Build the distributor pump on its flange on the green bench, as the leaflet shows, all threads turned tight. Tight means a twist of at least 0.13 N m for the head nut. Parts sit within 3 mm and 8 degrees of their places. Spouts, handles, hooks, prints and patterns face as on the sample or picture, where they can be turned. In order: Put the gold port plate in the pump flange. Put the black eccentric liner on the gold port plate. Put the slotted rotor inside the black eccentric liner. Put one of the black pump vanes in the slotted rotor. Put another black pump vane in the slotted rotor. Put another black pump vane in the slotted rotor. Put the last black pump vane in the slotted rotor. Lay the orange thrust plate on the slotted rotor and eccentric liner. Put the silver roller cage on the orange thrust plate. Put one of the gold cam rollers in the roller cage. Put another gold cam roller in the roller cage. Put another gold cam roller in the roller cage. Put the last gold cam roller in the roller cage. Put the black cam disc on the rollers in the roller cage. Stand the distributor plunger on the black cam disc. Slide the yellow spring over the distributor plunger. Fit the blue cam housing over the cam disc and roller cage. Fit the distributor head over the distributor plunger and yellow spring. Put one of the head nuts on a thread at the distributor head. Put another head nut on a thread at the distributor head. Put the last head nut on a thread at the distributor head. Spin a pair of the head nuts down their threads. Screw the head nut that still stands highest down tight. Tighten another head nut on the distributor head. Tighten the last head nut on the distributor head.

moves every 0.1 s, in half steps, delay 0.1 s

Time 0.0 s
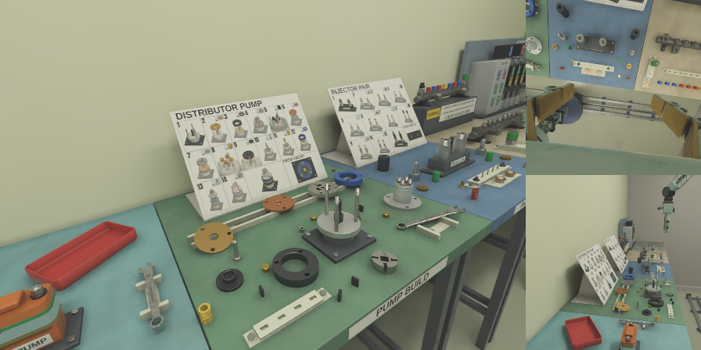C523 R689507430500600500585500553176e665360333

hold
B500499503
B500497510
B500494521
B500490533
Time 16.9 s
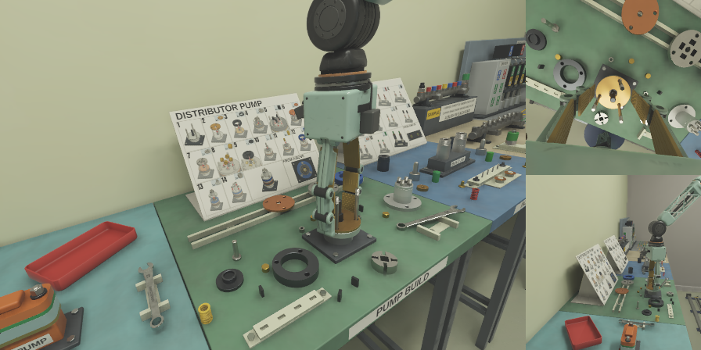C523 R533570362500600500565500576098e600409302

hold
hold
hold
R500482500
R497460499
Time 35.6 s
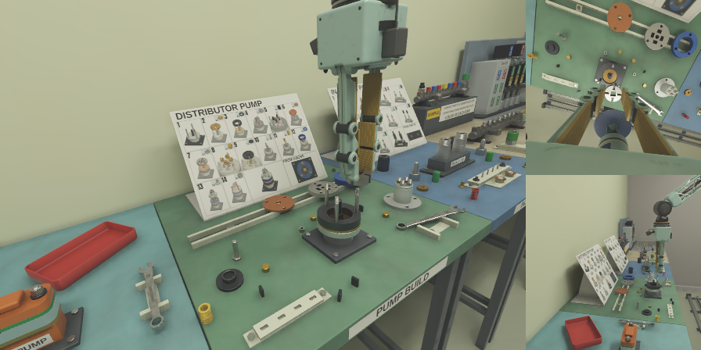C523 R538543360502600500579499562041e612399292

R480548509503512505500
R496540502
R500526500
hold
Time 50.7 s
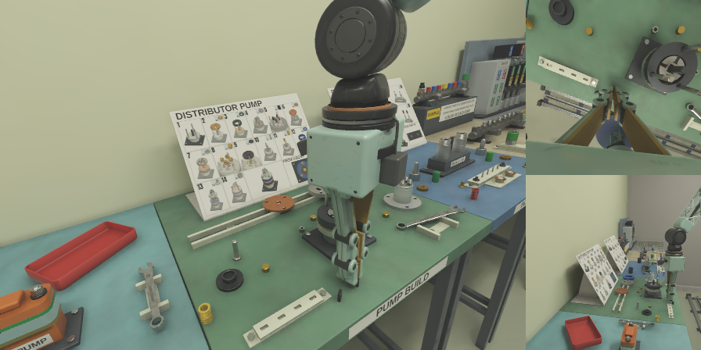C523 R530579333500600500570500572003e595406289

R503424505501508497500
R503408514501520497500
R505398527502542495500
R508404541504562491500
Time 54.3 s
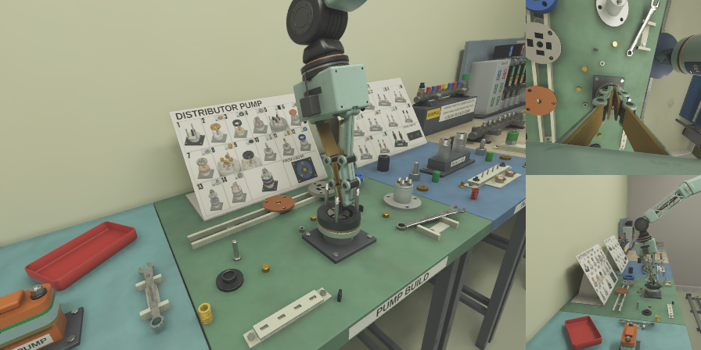C523 R537563367512597478549475416003e596417315

R499500498
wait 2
R499500498498500501510
R499500498498500501503
R500496500
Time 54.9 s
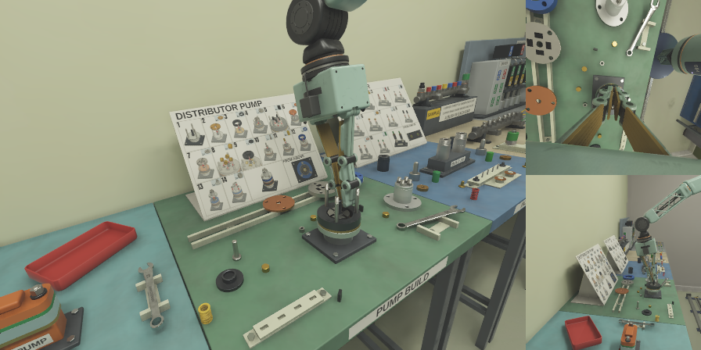C523 R537563367513597479549475416003e596417314

R500492500
R498490501
hold
hold
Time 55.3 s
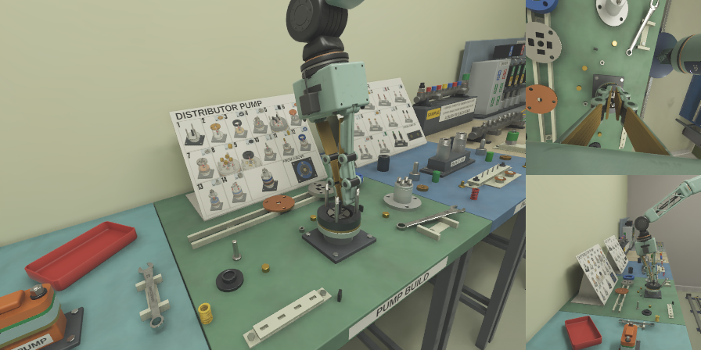C523 R537562367512597478549475416008e597417314

hold
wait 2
R500480500
R500460500
R502440499
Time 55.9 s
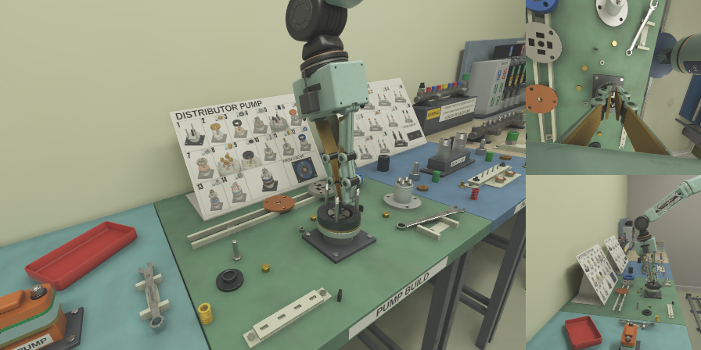C523 R537561367512597478549475416008e597417314

R502440504502496499500
R510454515504476503500
R517480527505454504515
R527506542508434507500
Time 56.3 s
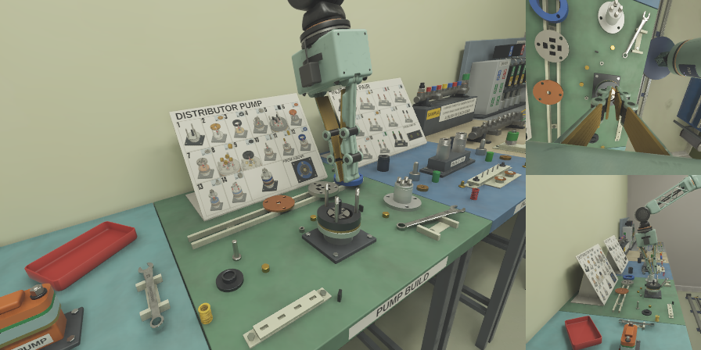C523 R538549368513597481555477419008e601412310

R531520549510420510500
R534528552509416513500
R532532551507420512500
R531534549507422512500
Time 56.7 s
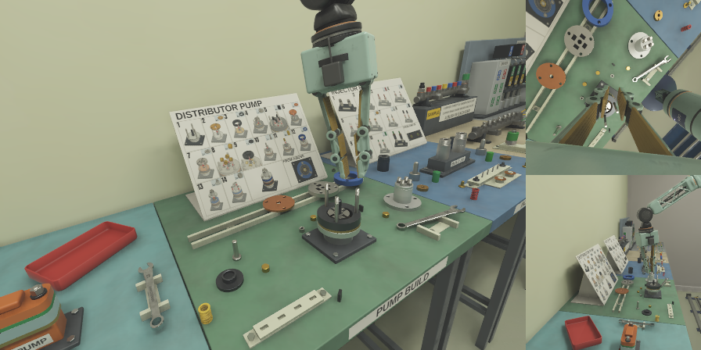C523 R544552377512599492590486458023e604410309

R528536544505426513500
R527540542503430514500
R523548540502440512500
R520556530500452509500
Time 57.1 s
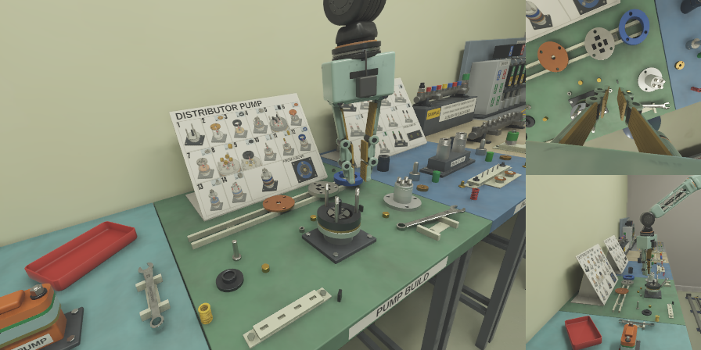C523 R550560387505600499599495511023e609410312

R513554520501466506500
R506540511
R501518502503496501500
hold
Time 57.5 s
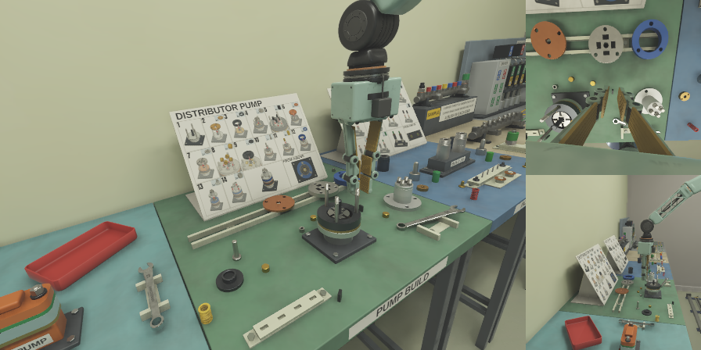C523 R553570392500600499593500536023e609413318

hold
hold
hold
hold
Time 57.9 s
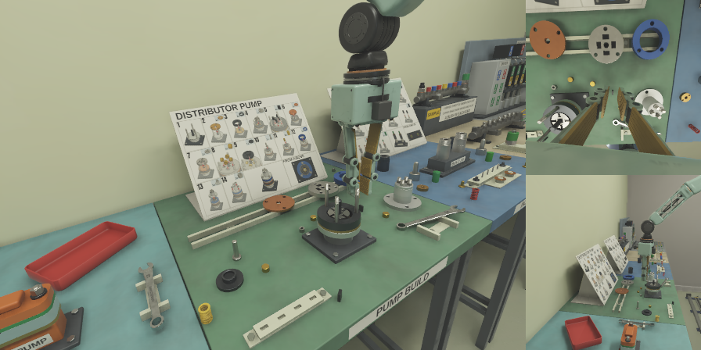C523 R553571392500600500593500536023e609413318

hold
R500518500500494500500
R497534499500488500500
R497542499500490500500
R499534498500494500477
R500518500
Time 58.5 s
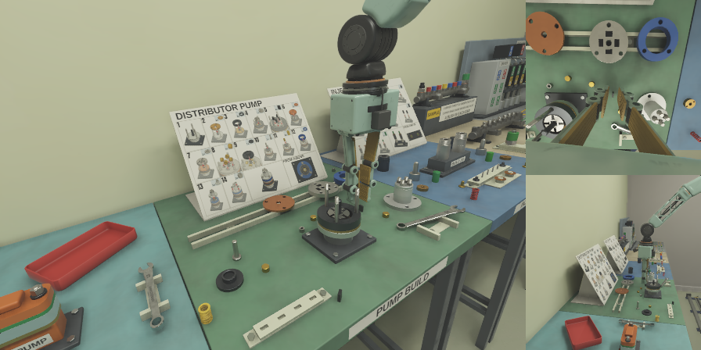C523 R552577391500600500591500541023e607415320

hold
hold
hold
hold
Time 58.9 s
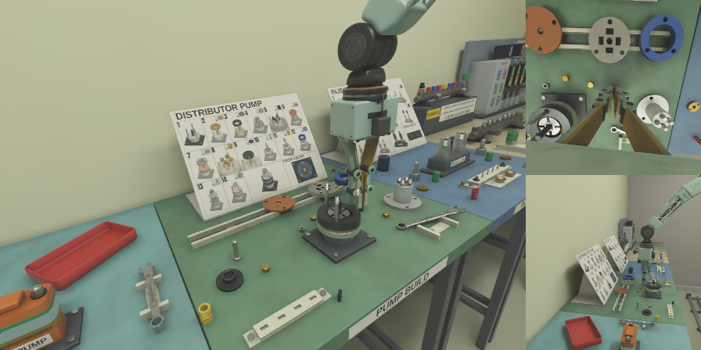C523 R552579391500600500591500542003e606416321

hold
hold
R500478500
R499452498500496500500
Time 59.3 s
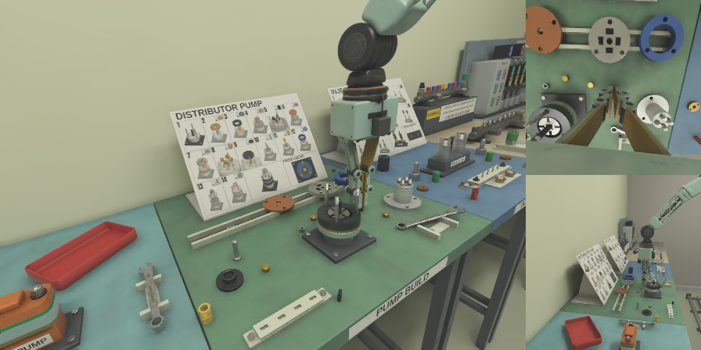C523 R552579391500600500591500542003e606416321

R492420489499486503500
R482404480497470504500
R471406466494448506500
R461420453490430507500
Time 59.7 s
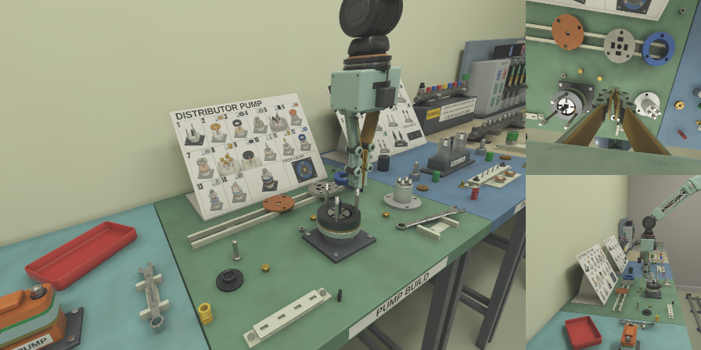C523 R550561388498600500583502556003e611410314

R453440446488420507500
R452458444487416505500
R449472443485412506500
R449478439481408503500
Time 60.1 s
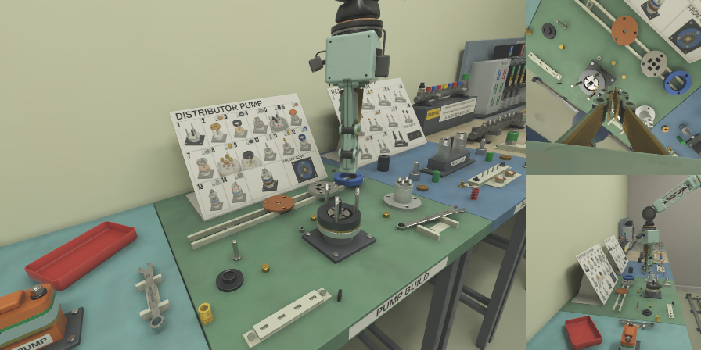C523 R541550377497600492538509592003e611406308

R447482435480406501500
R446492436483406498500
R450500440485410497500
R463516456487434498500
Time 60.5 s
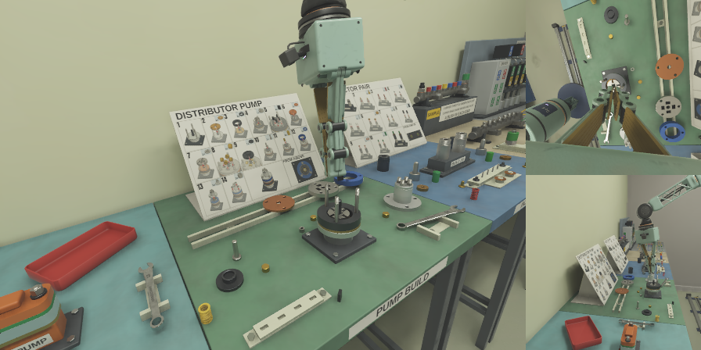C523 R530546365506598481473520594003e602410307

R477534474492462498500
R492556489496484500500
R498570496
R501556502
